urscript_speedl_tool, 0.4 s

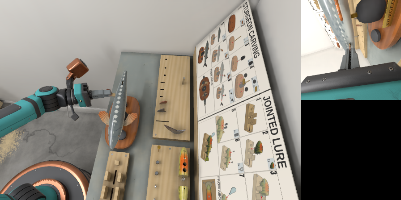R -191 654 409, 97 14 19, -14 99 1, 3. Base. Camera 1645, -2 87 50, 100 3 0

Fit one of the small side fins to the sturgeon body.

speedl(in_tool([0.005, -0.003, 0.024, 0.00, 0.00, 0.00]), a=5)
rq_move(255)
set_base([0.000, 0.000, 0.000])
